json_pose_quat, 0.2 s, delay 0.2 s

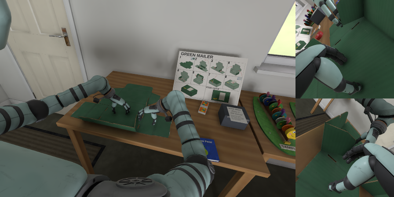R 562 -139 797, 1 15 -99, 5 99 15, 58, tips 13 4 105, 18 75 105, 4 74 105. L 608 27 774, 0 -1 -100, -19 98 -1, 56, tips 14 -4 104, 18 -72 105, 4 -74 105. Base. Camera 42 -263 1323, 79 19 -58, 26 -97 3
{"right": {"position": [0.562, -0.139, 0.797], "rotation": [0.003, 0.027, 0.997, 0.074], "gripper": 0.058, "thumb": [0.013, 0.004, 0.105], "index": [0.018, 0.075, 0.105], "middle": [0.004, 0.074, 0.105]}, "left": {"position": [0.608, 0.027, 0.774], "rotation": [0.002, -0.093, 0.996, -0.003], "gripper": 0.056, "thumb": [0.014, -0.004, 0.104], "index": [0.018, -0.072, 0.105], "middle": [0.004, -0.074, 0.105]}, "base": [0.000, 0.000, 0.000]}

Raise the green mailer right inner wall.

{"right": {"position": [0.561, -0.154, 0.802], "rotation": [0.002, 0.030, 0.997, 0.073], "index": [0.018, 0.074, 0.106]}, "left": {"position": [0.609, 0.029, 0.762], "rotation": [0.001, -0.094, 0.996, -0.001], "thumb": [0.013, -0.006, 0.104], "index": [0.018, -0.073, 0.106]}}
